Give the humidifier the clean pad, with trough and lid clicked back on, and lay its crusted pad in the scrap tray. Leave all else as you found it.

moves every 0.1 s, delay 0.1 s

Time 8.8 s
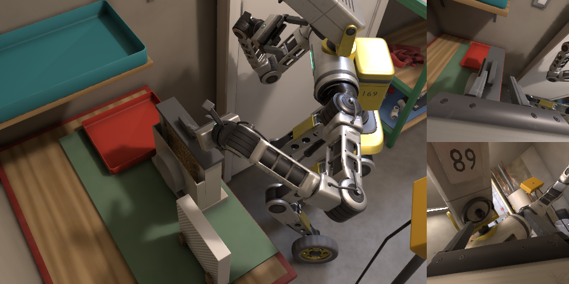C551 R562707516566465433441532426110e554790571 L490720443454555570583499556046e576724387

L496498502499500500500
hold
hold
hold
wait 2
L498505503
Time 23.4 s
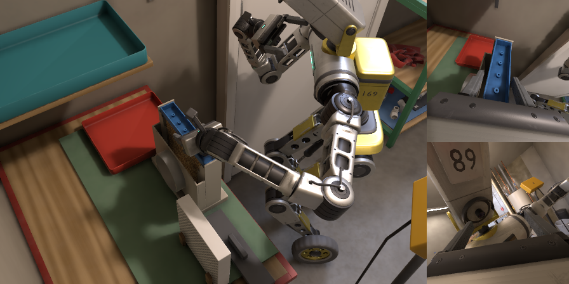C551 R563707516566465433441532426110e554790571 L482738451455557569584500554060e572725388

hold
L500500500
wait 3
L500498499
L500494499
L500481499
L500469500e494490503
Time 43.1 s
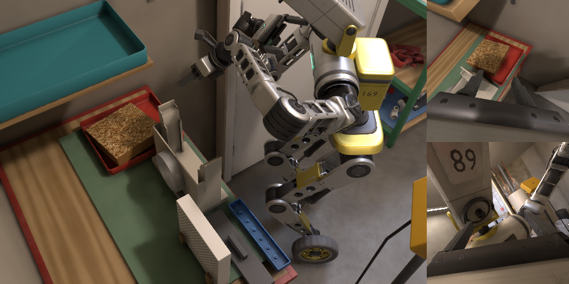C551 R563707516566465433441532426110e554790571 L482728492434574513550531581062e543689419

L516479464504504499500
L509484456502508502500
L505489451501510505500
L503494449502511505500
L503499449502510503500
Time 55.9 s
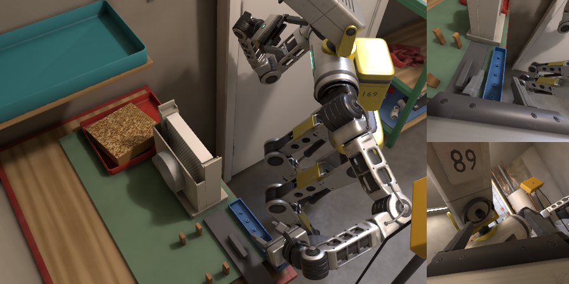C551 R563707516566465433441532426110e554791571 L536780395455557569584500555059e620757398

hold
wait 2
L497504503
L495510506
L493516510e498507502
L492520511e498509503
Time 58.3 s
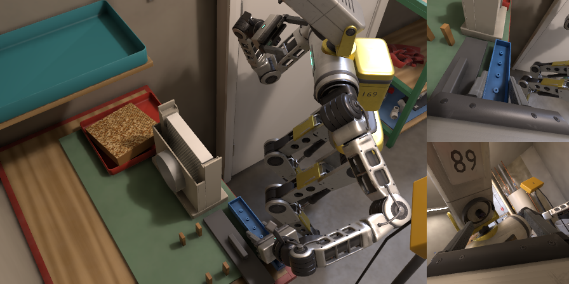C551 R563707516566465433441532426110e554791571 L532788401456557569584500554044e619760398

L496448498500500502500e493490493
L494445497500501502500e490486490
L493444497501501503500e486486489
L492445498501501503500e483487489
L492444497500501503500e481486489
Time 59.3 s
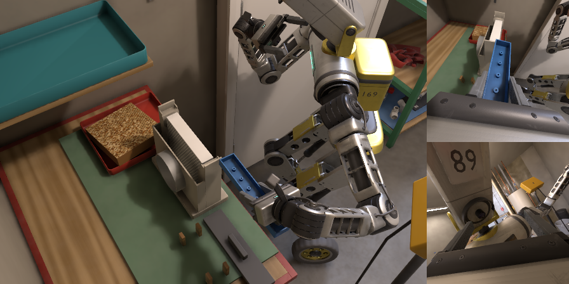C551 R563707516566465433441532426110e554791571 L522730401452554569585508553044e602743388

L473484530498500501500
L469492536498500501500
L466497540497499501500
L465499542497499501500
L465499543497499501500
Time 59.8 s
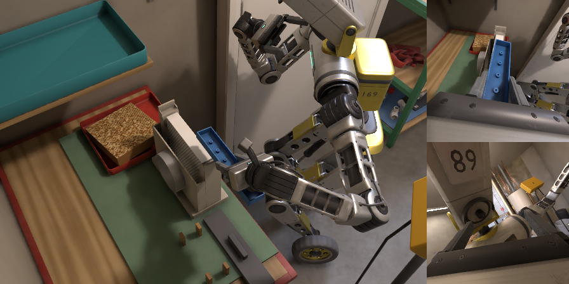C551 R563707516566465433441532426110e554791571 L508726418451556567584511553044e595736386

L465499543497499501500
L465500542
L466501540498499500500
L470505537498499500500
L475508533498500501500
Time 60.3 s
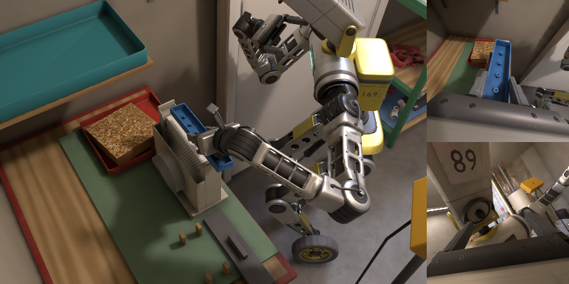C551 R563707516566465433441532426110e554791571 L489726441450559564584514553044e580726386

L482509524e484488505
L489507515
L495503507
hold
hold
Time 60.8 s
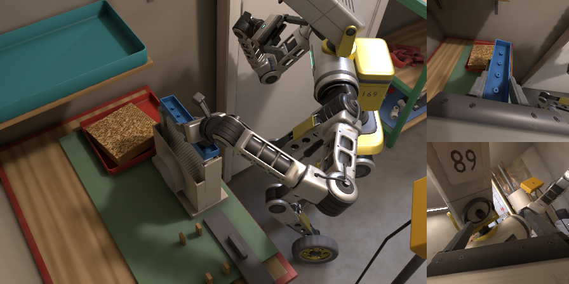C551 R563707516566465433441532426110e554791571 L482729451450559563584515553044e572720388

hold
L500504499500499500500
L500507500
L500507502
L499505503
L499506502502500500500
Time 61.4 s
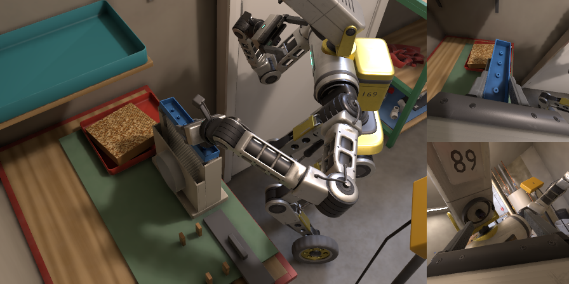C551 R563707516566465433441532426110e554791571 L482731451449559563583515554044e573721388

L500507500503500501500
L500508499
L501508499501500501500
L503506501
L504504502501500499500
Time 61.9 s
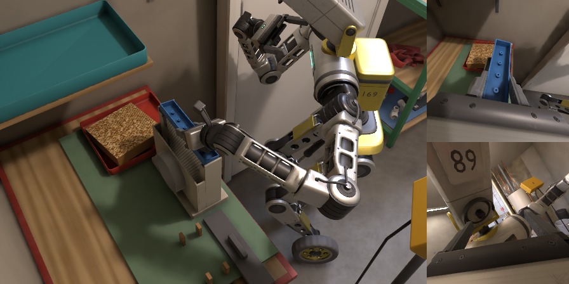C551 R563707516566465433441532426110e554791571 L482735451448556564583514554044e574723388

L502503501504500493500
L500506500508500488500
L499508500506500490500
L499511500
L500514499
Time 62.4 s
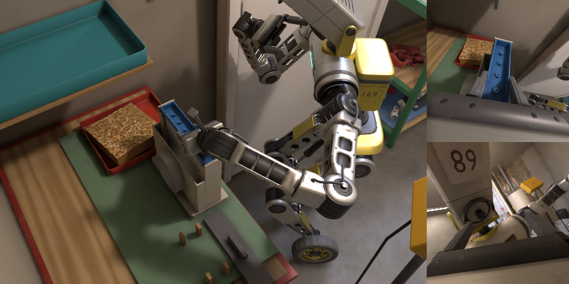C551 R563707516566465433441532426110e554791571 L482738451455557569584500554044e573723388

L500519499
L500520499
L500520499499500498500
hold
hold
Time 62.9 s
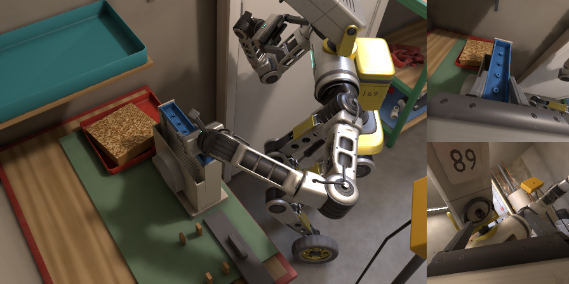C551 R563707517566465433441532426110e554791571 L482738451454555570584501555044e573723388

L500510500
L501502500498500497516
L501501500
L500497500
hold
L499498499
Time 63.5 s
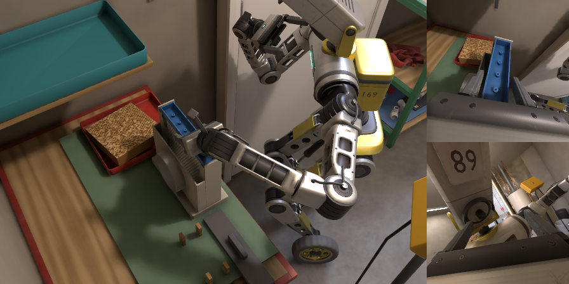C551 R563707516566465433441532426110e554791571 L483738451455557569584500555060e573723388

L500492498
L502484496
L506478490
L510476481500500500486
L516482470
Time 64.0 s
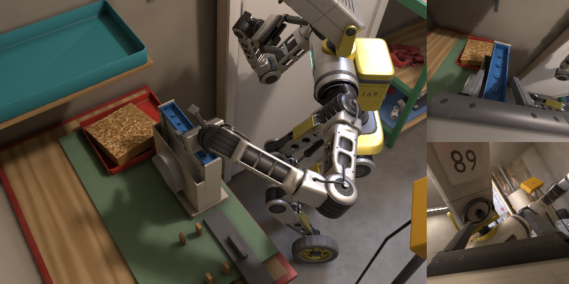C551 R563707516566465433441532426110e554791571 L484732449455557569584500555060e573722388

L520491463
L522498458500500499500
L522503456
L522510457
L522517460
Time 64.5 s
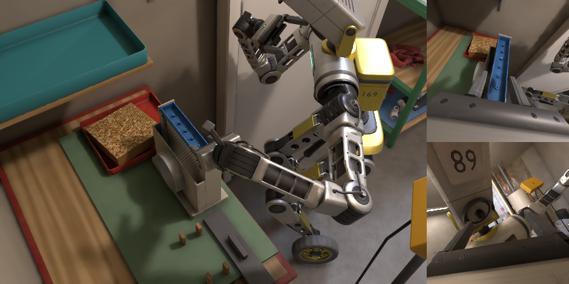C551 R563707516566465433441532426110e554791571 L494727429455557569583499555046e583728386

L521524464
L519530467e519516501
L518536469e520518502
L518538470e520517503
L518540470
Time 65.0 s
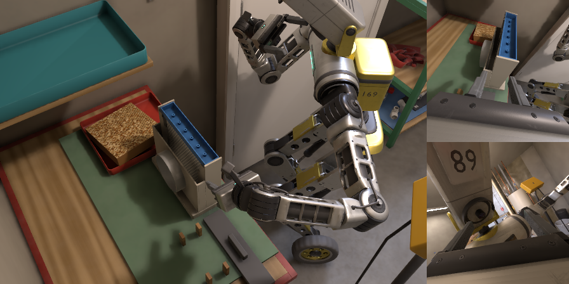C551 R563707516566465433441532426110e554791571 L506743408456557569584499555046e597738386

L518540470
L518540471
L518540471499500501500
L518540471e507508502
L517538471e504507502
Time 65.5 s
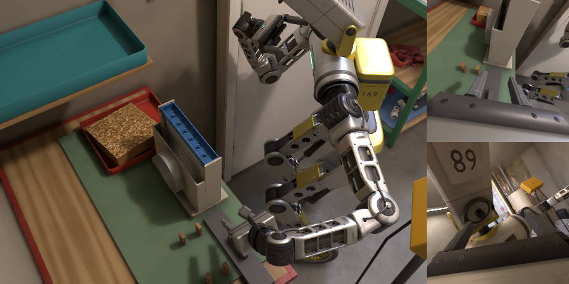C551 R563707516566465433441532426110e554791571 L516765392455557569584500555046e604742388

L513530477500500500500
L510521484
L505511492
hold
hold
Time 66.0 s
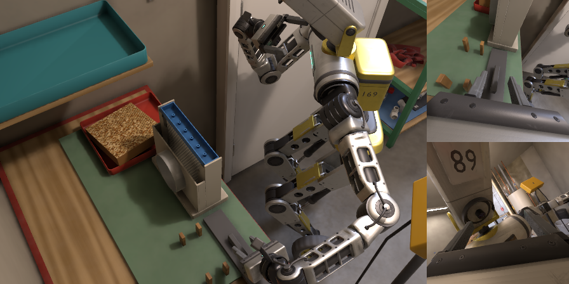C551 R563707516566465433441532426110e554791571 L521777383455557569584500555046e604743388

hold
hold
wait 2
L498504503
L495509507
L493515511
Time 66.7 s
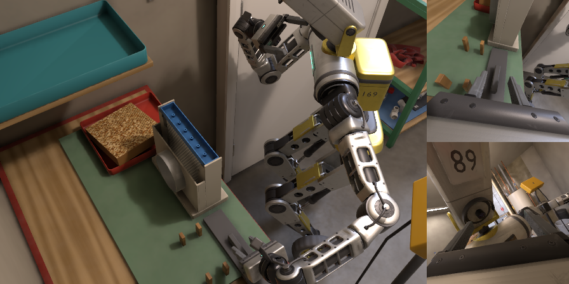C551 R563707516566465433441532426110e554791571 L520778384455557569584500555046e604743388

L492519512
L493520510
L495517506
L497513504
L498509502e499504501
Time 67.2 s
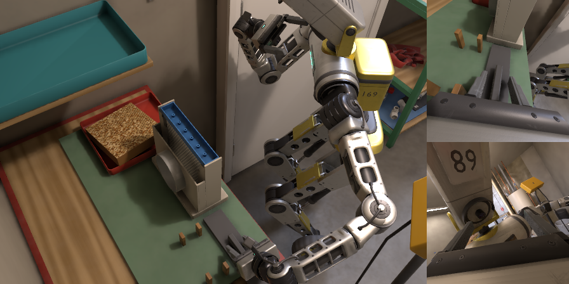C551 R563707516566465433441532426110e554791571 L517787389455557569584500555046e603743388

L499505501
hold
hold
L500500500500500500460
L500500500500500500460
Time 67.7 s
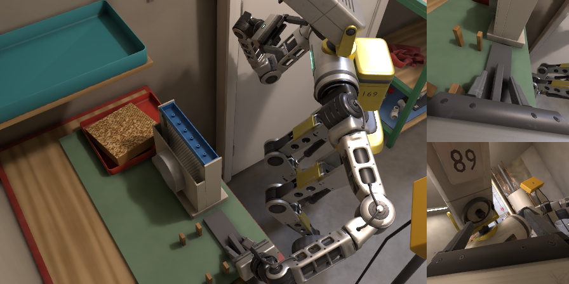C551 R563707516566465433441532426110e554791571 L517789389455557569584500555046e602744388

L500500500500500500460
L500500500500500500485
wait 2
L500494500
L500487500
L500472500
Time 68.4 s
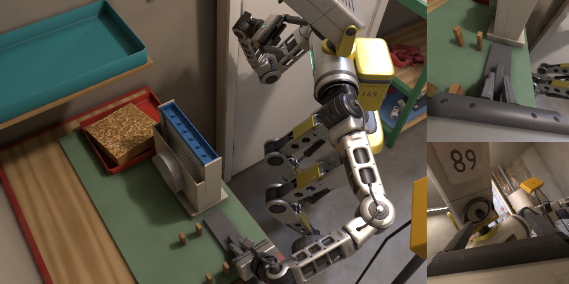C551 R563707516566465433441532426110e554791571 L517788389455557569584500555015e603744388

L500459499
L499450498499501501500e499496499
L498447497499500502500e497497499
L498445497500500503500e495494498
L499445497500500502500e490493497
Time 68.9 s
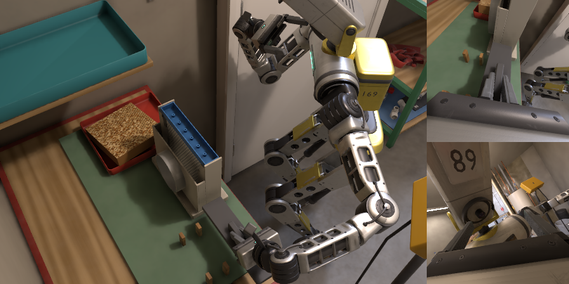C551 R563707516566465433441532426110e554790571 L516767388454558568584502555015e603742388

L499446497499500502500
L498447497499500502500
L497449500500500502500
L495453504500500502500
L492461511499500502500
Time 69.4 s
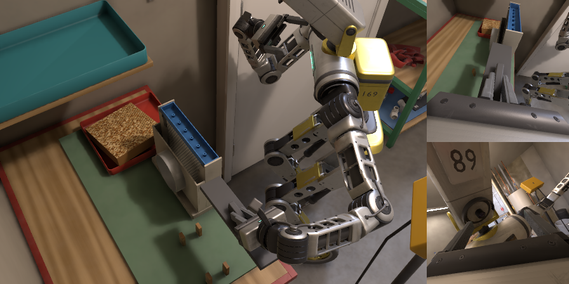C551 R563707516566465433441532426110e554791571 L516738387452557567583505555015e597737386

L489469520498500502500
L485479530
L482488538499500501500
L479495544499500501500
L478497548499500501500
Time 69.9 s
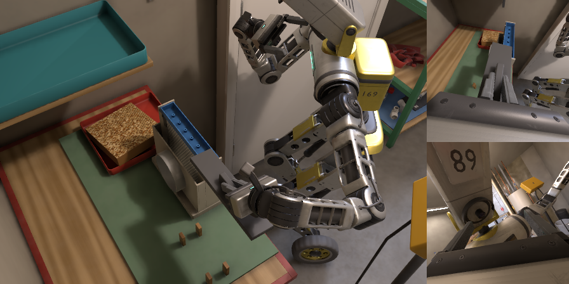C551 R563707516566465433441532426110e554791571 L509723400451557566583509555015e591732386

L478499549498500501500
L478499549
L478499548499500501500
L478498548499500502500
L478499547498500502500
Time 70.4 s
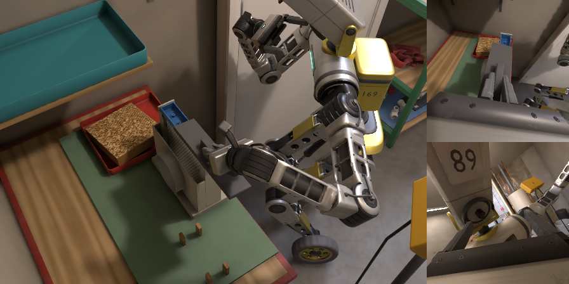C551 R563707516566465433441532426110e554791571 L497722426450558564583512554015e586728386

L478501546
L479504541499500501500e479485506
L482507534e481487505
L487506524
L491508515
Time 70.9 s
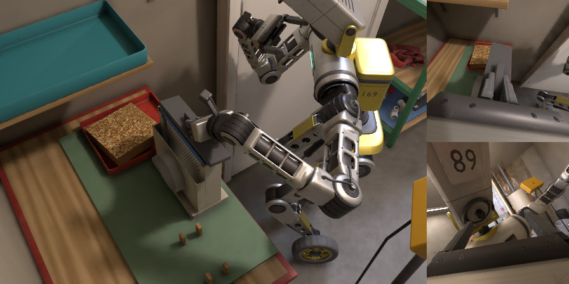C551 R563707516566465433441532426110e554791571 L486723449449559562583515554015e574721388

L495504506500500500500
hold
hold
hold
L501503500
L501507500
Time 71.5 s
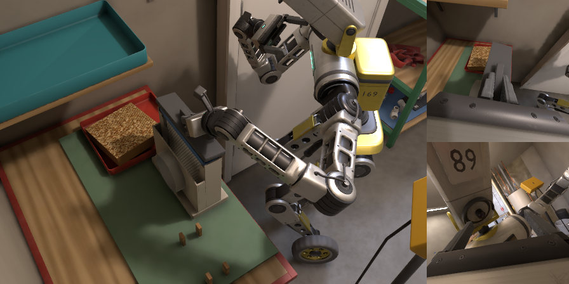C551 R563707516566465433441532426110e554791571 L483726453449559562583515554015e571720389

L501507498
L502504497
L502502498501500501500
L501502499502500502500
L498502498
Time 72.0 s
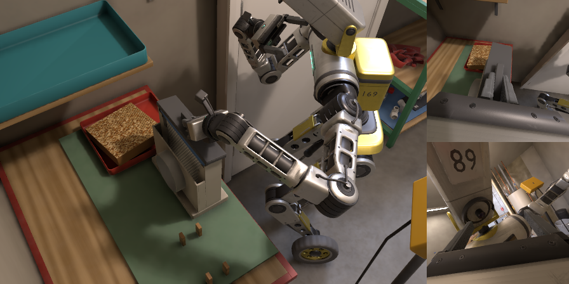C551 R563707516566465433441532426110e554790571 L484728452448558563583515554015e573722388

L496502498502500499500
L495503498505500493500
L497505498508500488500
L499508499506500491500
L501510501
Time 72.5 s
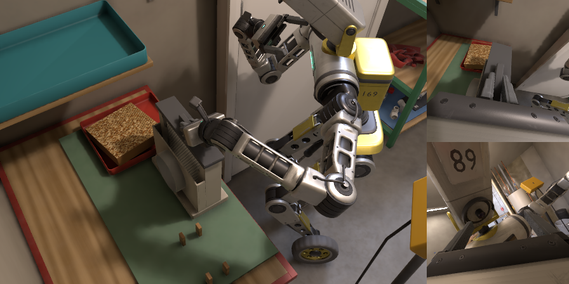C551 R563707516566465433441532426110e554790571 L482730451453557567584504555015e571722388

L501513500
L501518500
L500519500
L501519500
hold
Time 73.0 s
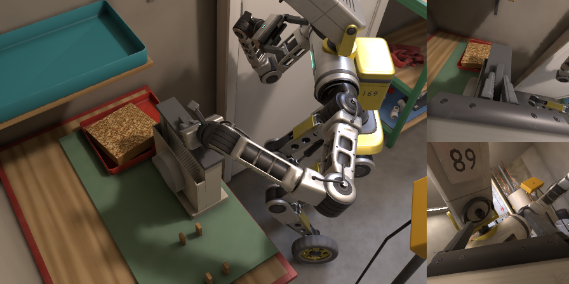C551 R563707517566465433441532426110e554790571 L482731451454556569584501555015e572722388

hold
L501510500
L501502500499500497531
L501500500
hold
hold
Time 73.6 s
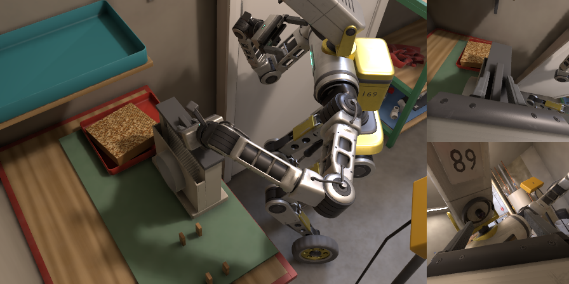C551 R563707516566465433441532426110e554791571 L483732451455557569584500555046e571722388

L500498500
L501491499
L501483498500499501500
L500477501500496501500
L498476504500492501540
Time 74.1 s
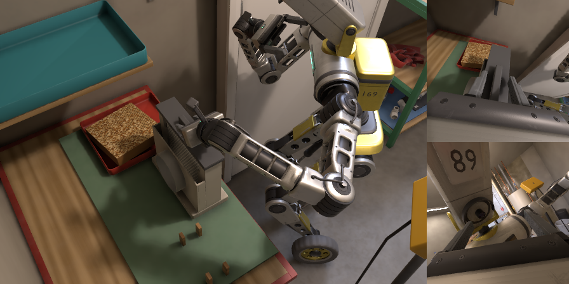C551 R563707516566465433441532426110e554790571 L483728451455557568583500555046e571721389

L496481510500488502540
L494488514500484503540
L492492516500482503531e498491502
L492493517501481503500e496489503
L492494519501481503500e492486505
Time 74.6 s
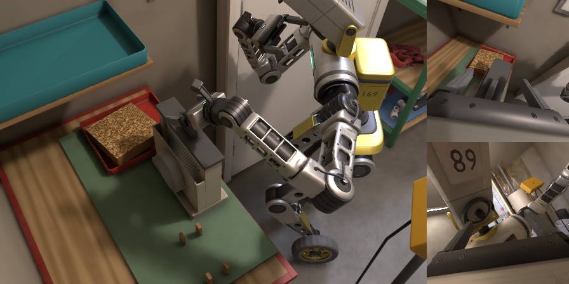C551 R563707516566465433441532426110e554791571 L480718457435555553565504576110e569717390

L492496520501481503500e486485508
L491498524502481502500e480481512
L490500527503481501500
L489503531503481500500
L489505535503481499500
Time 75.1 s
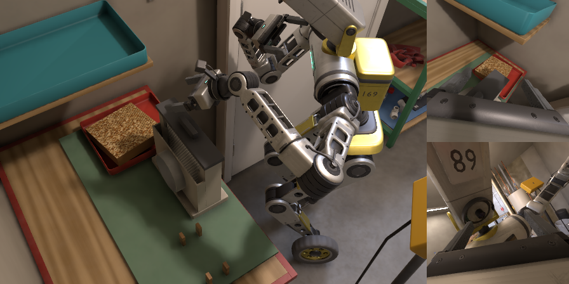C551 R563707516566465433441532426110e554790571 L475717470419551529535503594110e557706398

L488507538504481499500
L488509539505482499500e463473546
L487512538505482500500
L485513535504481500500
L483519529503482501500
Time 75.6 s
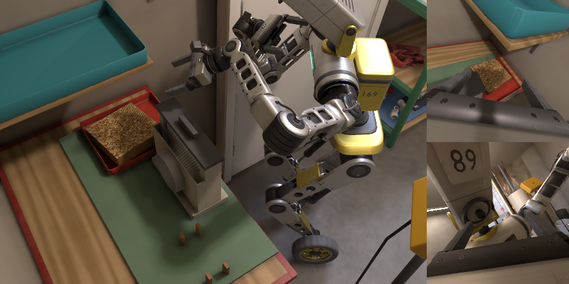C551 R563707516566465433441532426110e554791571 L469721488414551506505497600110e541695417

L481524522503483503500
L478530514502483505500
L474535508501483506500
L472540502501483507500e480520537
L471542497501483508500
